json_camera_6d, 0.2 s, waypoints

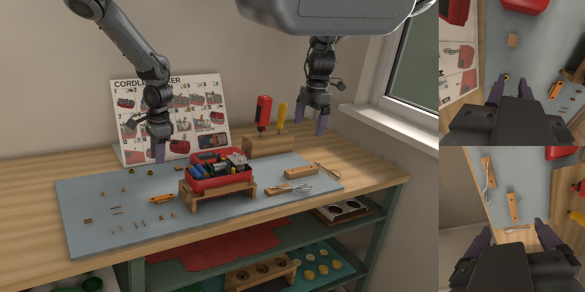R 287 -64 1182, -8 89 44, -46 -42 78, 94. L -196 35 1174, -8 90 43, 46 42 -78, 32. Base. Camera 642, 7 -89 -44
{"right": {"position": [0.287, -0.064, 1.182], "rotation": [-0.884, 0.142, -0.446, -0.462, -0.424, 0.779], "gripper": 0.094}, "left": {"position": [-0.196, 0.035, 1.174], "rotation": [0.886, -0.139, 0.442, 0.457, 0.419, -0.785], "gripper": 0.032}, "base": [0.000, 0.000, 0.000]}

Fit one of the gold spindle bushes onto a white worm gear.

{"right": {"position": [0.287, -0.064, 1.182], "rotation": [-0.885, 0.143, -0.443, -0.460, -0.423, 0.781], "gripper": 0.094}, "left": {"position": [-0.222, 0.048, 1.189], "rotation": [0.886, -0.139, 0.443, 0.458, 0.419, -0.784], "gripper": 0.032}, "base": [0.000, 0.000, 0.000]}
